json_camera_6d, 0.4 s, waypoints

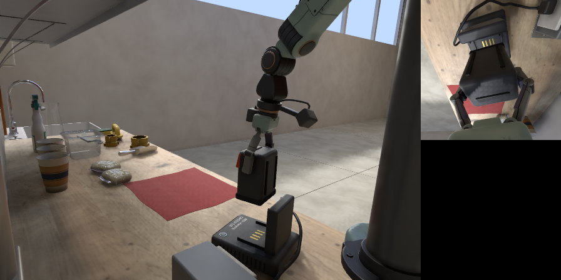R 95 48 551, -13 94 30, -58 17 -79, 73. Camera 359, 2 -97 -22
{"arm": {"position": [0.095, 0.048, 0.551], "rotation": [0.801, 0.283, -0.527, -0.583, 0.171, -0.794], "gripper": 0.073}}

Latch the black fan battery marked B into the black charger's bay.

{"arm": {"position": [0.102, 0.106, 0.558], "rotation": [0.798, 0.290, -0.528, -0.584, 0.163, -0.795], "gripper": 0.063}}
